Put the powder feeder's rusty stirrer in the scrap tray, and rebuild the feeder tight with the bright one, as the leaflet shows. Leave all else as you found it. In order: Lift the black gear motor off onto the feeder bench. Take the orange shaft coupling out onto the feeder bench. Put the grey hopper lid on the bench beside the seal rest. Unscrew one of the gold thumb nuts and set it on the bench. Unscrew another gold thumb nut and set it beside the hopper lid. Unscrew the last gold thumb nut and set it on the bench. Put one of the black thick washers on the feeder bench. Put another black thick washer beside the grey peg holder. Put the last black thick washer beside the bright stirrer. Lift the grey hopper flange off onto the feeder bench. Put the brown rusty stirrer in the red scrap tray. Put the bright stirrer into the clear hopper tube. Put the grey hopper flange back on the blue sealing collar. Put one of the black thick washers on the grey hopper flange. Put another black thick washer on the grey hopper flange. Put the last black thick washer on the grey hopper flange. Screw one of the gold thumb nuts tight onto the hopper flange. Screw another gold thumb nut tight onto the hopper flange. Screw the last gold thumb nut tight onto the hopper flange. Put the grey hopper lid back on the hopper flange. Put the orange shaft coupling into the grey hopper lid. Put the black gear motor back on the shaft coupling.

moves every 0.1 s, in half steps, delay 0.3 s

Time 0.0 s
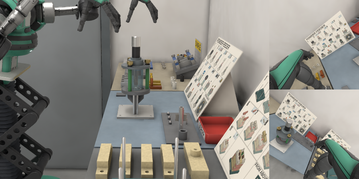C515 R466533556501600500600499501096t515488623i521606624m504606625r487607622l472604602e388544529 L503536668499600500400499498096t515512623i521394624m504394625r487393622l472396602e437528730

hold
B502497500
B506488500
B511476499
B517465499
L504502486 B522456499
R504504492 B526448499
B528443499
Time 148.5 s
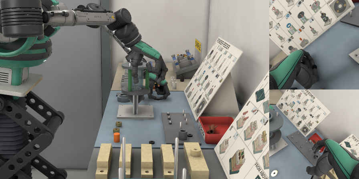C515 R507576549499600501597501523058t515510624i524583625m507583626r490541566l479539559e429520478 L521623650500600500400500500004t518468607i519441608m506456570r490460562l479461555e446534706

R508594440497520500500e495524497 L498438497500496500500i501506497m500500497r500499498l500499498e492468509
R508588443499518498500e498524497 L496422495500492500500e491464507
R505570455499514498500 L494404489500488500500e492460503
R504548469499510498500 L490396485501484502500m500499498r500499499l500499499
R500524484 L489392480501482502500
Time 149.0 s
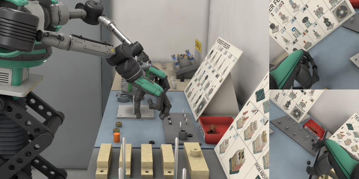C515 R510601533499600500600501506058t515510624i524583625m507583626r490541566l479539559e426527475 L521614650501600500400501498004t518468607i519441609m506456565r490460558l479460552e444531707

L489392480500482500500
L489392480500482500500r499499499l500499499e501458492
L489392480501482502500e504456489
L483396472501482502500e506456482
L474400464500480500500e508454478
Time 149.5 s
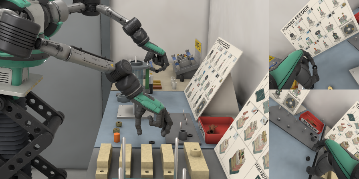C515 R510610527500600500600500500058t515510624i524583625m507583626r490541566l479539559e426530475 L519587646501600500401501484005t518468607i519441609m506455563r490459557l478459551e442521708

R500500500 L460416450500478500500e517454466
L449430439498478501500e520456461
L437454427500480503500e527458450
L431470422501482502500
L428482419501482502500
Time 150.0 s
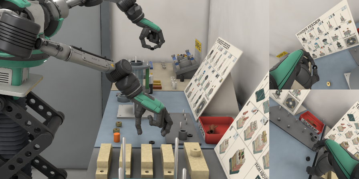C515 R511610528500600500600500500058t515510624i524583625m507583626r490541566l479539559e426530475 L512563637501600500406501467005t518468607i519441609m506455563r490458556l478458551e444510703

L432490424500482500500
L447504440498486501500
L462522459498492501500
L480542478e516504475
L494552492
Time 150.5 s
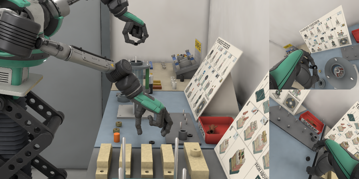C515 R510610527500600500600500500058t515510624i524583625m507583626r490541566l479539559e426530475 L495556618501600500412501452005t518468607i519441609m506455563r490458556l478458551e451501689

L500550500
L498542501
L499524498
L499510498
L500500500
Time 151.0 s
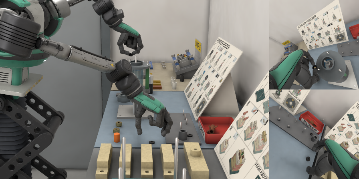C515 R511610528500600500600500500058t515510624i524583625m507583626r490541566l479539559e426530475 L492567614500600500413500450005t518468607i519441609m506455563r490458556l478458551e455503684

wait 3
Ri499502500m500499499
Rt500495500i498507501m499489496
Rt500487501i495515501m498470480
Rt500481499i494519499m499465462
Rt500483498i493515497m501474459
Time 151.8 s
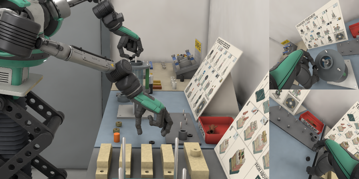C515 R511610528500600500600500500058t515510624i524583625m507583625r490541566l479539559e426530475 L491570614500600500413500450005t518468607i519441609m506455563r490458556l478458551e456505683

hold
Ri498502499
Rm500499494
Rm500500496
Rt500505501i500494501 L500502500
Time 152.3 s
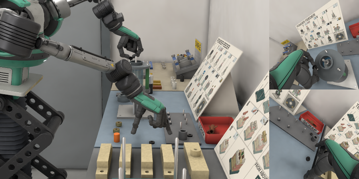C515 R511610528500600500600500500070t515489623i516604624m506544581r490541566l479539559e426530475 L491570614500600500413500450005t518468607i519441609m506455563r490458556l478458551e456505683

Rt500511501i500489501 L500508500
Rt500512501i500488500 L498510501
Rt500511499 L498506501
Rt500511494i500492491
Rt500513486i500489483
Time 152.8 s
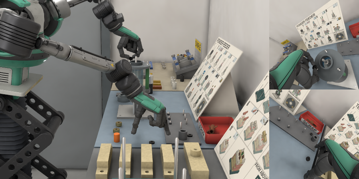C515 R511610528500600500600500500062t515493624i515597626m506543575r490541566l479539559e426530475 L492570614500600500413500450005t518468607i519441609m506455563r490458556l478458551e456505683

Rt501511484i501490484
Rt501509488i501491490 L500502500
Rt501511494i501490497 L501508502
Rt501510498i501495500 L501512502
Rt500504499i500495500 L500512500
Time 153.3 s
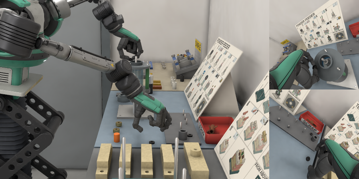C515 R511610527500600500600500500032t516513612i516579610m506543575r490541566l479539559e426530475 L491571614500600500413500450005t518468607i519441609m506455563r490458556l478458551e457505683

Ri500497500 L500510500
Rt500499500
Rt500501500i500499500
Rt500499500i500499500m500500499
Rt500503499i500496499m500500497r500500498l500500498
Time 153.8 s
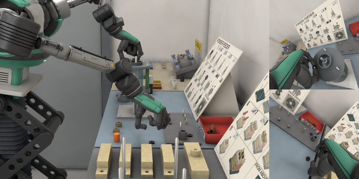C515 R510610528500600500600500500018t517524606i517569608m506543575r490541566l479539559e426530475 L492574614500600500413500450005t518468607i519441609m506455563r490458556l478458551e457506683

R500504500t500501500i500499500m500501500r500499500l501500500 Lt499497498i500504497r500499500
R502518499t500504500i500498499m500500499r500500499l500500499 Lt500499499i500501499
R502532499t501501501i500502501m500500502r500500501l500500501 Lt500501500i500499500r500501500
R503542498m500500501 Lt500502500i500499500r500501500
R503544498t500499500 Lt500503500i500498500
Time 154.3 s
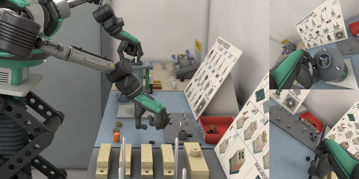C515 R511610527500600500600500500015t517525606i517566607m506544573r490540566l479539559e426530475 L492574614500600500413500450005t518468607i518441608m506455563r490458556l478458551e457506683

R502538499i500501500 Lt500503500i500497500
R499526498 L500494500t500504500i500494500m500501502r500500502l500501501
R498512501 L498478501t499501500i499495500m500501506r500500504l501503503
Rt500503500i500496500 L498458501i499497500m500502507r500501503l501502505e488478502
R500502500t500505500i500495500 L500440500m500501507r500501506e485472504
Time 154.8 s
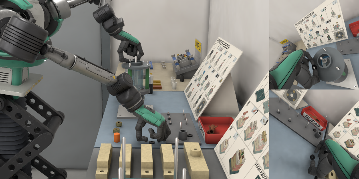C515 R511621527500600500600500500015t517526606i517568608m506543574r490540566l478539559e429533477 L492574614500600500413500450010t518471607i518438608m506455563r490458556l478458551e457507683

L501432502m500500505l500500502e484472505
R499500498i500495500 L507436515500502500500m500499504r500500504l500499503
Rt500502500i500495500 L513452536500506500500r500500502
L525480564500514500500r500500502l500500503
Rt501503500i501496500 L533506584500518500500
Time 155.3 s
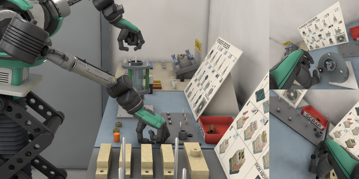C515 R511622527500600500600500500008t517530606i518563607m506543574r490540566l478539559e429533477 L492561614500600500413500450011t517472607i517434608m506457573r490460563l478461556e454502684

Rt501500500i500499500 L536528594501522502500
Rt501502499i501497499m500500498r500500498l501500499 L534540591503522500500e446542576
Rt500502498i500497498m500500497r500500497l501500497 L527562576502524499500l501500501e449542564
Rt500504498i501496498m500500497 L519580556502524499500
Rm500500497r500500497l500500497 L510596538500524500500
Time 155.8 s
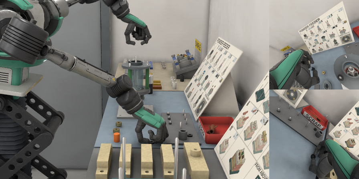C515 R511621527500600500600500500005t518531607i518559608m506543574r490540566l478539559e429533477 L499560633500600500407500464012t517472607i517434608m506457574r490460566l478461559e445506700

Rt500504499i501495498m500500497r500500497l500500498 L506602526500522500500
Rm500500497l501501498 L503606520499520498500
R500496500m500500497r500500497l501501498 L502604519499520498500e487540516
R501478502 L502600519500520500500e492532509
R501454504500502500500m500500497r500500497l500500498 L502590516500518500500e495528507
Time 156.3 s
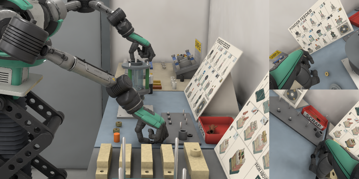C515 R511621527500600500600500500004t518533606i519560608m506544569r490540561l479539555e429533477 L503583645500600500401500484012t517472607i517434608m506457574r490460566l479461560e435518712

R500430516500504500500 L502568512499514498500e498522501
R494418528500508500500m500500497r499501498l500501498 L500548510499508498500
R494406543500512500500 L499524506499504498500
R491404553498516501500e517470509
R492400560498518501500m500501499r500501499l500501499e528462516 L502500499500500500500
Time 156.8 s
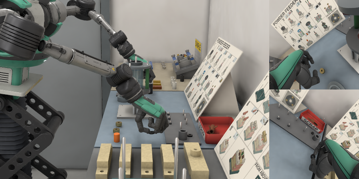C515 R511611529500600500600500498004t518532607i518559608m506544565r491540558l479540552e427531476 L503605649500600500400500499012t517472607i517434608m506457574r490460566l479461560e434527715

R490400561498518501500e536460523 L502498499
R490400561500518500500e537458527 Le503498498
R489402560500518503500r500502499e539458533
R490398564501518502500e540450537
R483408569500518503500e546448548
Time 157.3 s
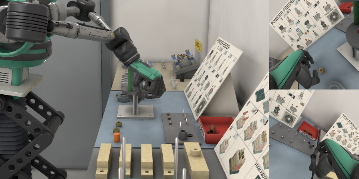C515 R508586543501600500599499483004t518532607i518559608m506545563r490542556l478542551e432523479 L503607649500600500400500500012t517472607i517434608m506457574r490460566l479461560e434528715

R481418579498518501500e550446560
R476430588498518501500e552448569
R467446597500518500500e552452579
R461460602500518500500e552456591
R457476603498518501500e549464594
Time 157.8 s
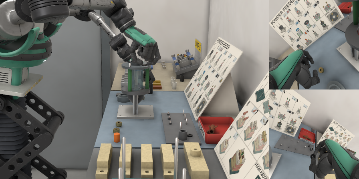C515 R504563561500600500594500467004t518532607i518559608m506545563r490543556l478542551e442511489 L503607649500600500400500500012t517472607i517434608m506457574r490460566l479461560e434528715

R459486599498516501500e543470599
R466500583500514500500
R476518560501510502500
R486540531
R495552509500502500500
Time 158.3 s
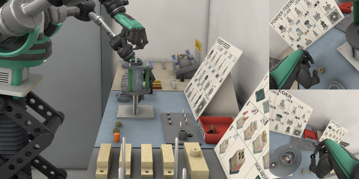C515 R494555586500600499588499453004t518532607i518559608m506545563r490543556l478542551e455500512 L503607649500600500400500500012t517472607i517434608m506457574r490460566l479461560e434528715

R500554500
R499544498
R499524498
R500508500
hold
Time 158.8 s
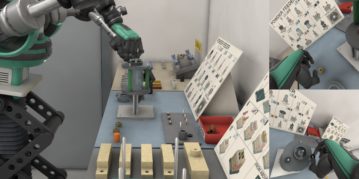C515 R492566592500600499586500449004t518532607i518559608m506545563r490543556l478542551e460503521 L503607649500600500400500500012t517472607i517434608m506457574r490460566l479461560e434527715

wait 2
Lt501503505i499496506m500500505
Lt501515514i499483515m499497522
Lt501529517i502469516m499474544
Lt500533511i506469508m500449544
Lt499525503i506480501m501442526
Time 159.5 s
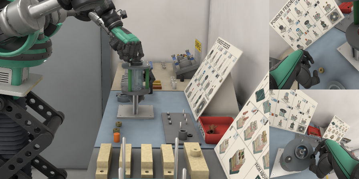C515 R492568592500600500586500450004t518532607i518559608m506545563r490543556l478542551e461505522 L503607649500600500400500500015t517474610i517431612m506457577r490460566l479461560e434527715

Lt497512499i505491499m501464506
Lt497505499m501483500
hold
Lt499496501i500502501m500502500
R497502500 Lt500489501i500507500m500510499
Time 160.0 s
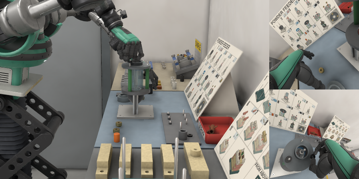C515 R492568592500600500586500450004t518532607i518559608m506545563r490543556l478542551e461505521 L503607649500600500400500500096t516510624i523395624m506398625r490460566l479461560e434527715

R496504498 Lt500489501i500512501m500511500
R496508498 Lt500488500i500511500m500512500
R499508498e498496501 Lt500489500i500511500m500512501
R500506500 Lt500489500i500510500m500512500
Lt500488500i500511500m500512500
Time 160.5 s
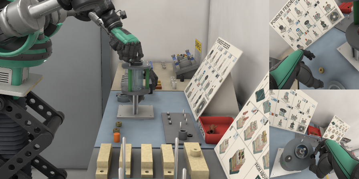C515 R491569592500600500586500450004t518532607i518559608m506545563r490543556l478542551e461505521 L503607649500600500400500500081t515501625i524406626m506405625r490460566l479461560e434527715

Lt500489500i500511500m500512500
Lt500490500i500511500m500512500
Lt500491500i500511500m500505500
R500502500 Lt500496500i500506500m500506500
R500508500 Lt500497500i500504500
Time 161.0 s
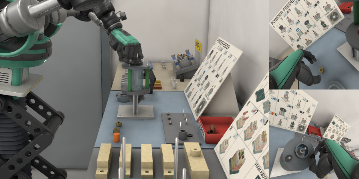C515 R491570592500600500586500450004t518532607i518559608m506545563r490543556l478542551e461504522 L503607649500600500400500500045t515483625i523423626m506424626r490460566l479461560e434528715

R498512501 Li500503499m500502499
R498512501 Lt500493499i500504499m500503499r500500498l500500498
R500508500 Lt500499500i500501500m500501500r500500501l500501500
Lt500499500i500499500m500500501r500500501
Lm500499500r500500501l500500501
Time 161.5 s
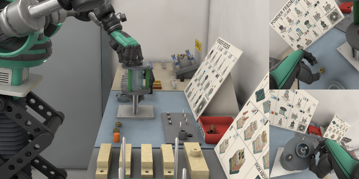C515 R491572592500600500586500450004t518532607i518559608m506545563r490543556l478542551e461505522 L503607649500600500400500500030t515477625i523432625m506431625r490460566l479461560e434528715

Li500499500
hold
Rt500502499i501497499
Rt500501500i500499500
Rt500499500i500501500
Rt500498500i499502500
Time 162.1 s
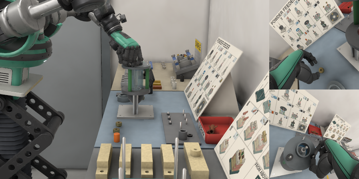C515 R491572592500600500586500450004t517532607i518559608m506545563r490543556l478542551e461505522 L503607649500600500400500500028t515475624i524432625m506432625r490460566l479461560e434528715

Rt500497500i500503499
Rt500496500i500503500
Ri500505500m500499503r500499502l500499501
Ri499504500m500500506r500496504l500498505
Rm500500506r500499505l500499504
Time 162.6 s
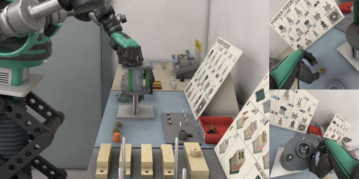C515 R491573592500600500586500450008t517530607i518562608m506545563r490543556l478542551e461506522 L503607649500600500400500500028t515475624i524432625m506432625r490460566l479461560e434528715

Rm500500506r500499503l501498504
R500490500m500499505r500501504l501499504
R500472500m500499504l501499504
R500450500t500501500r500501503
R500434500r500500502
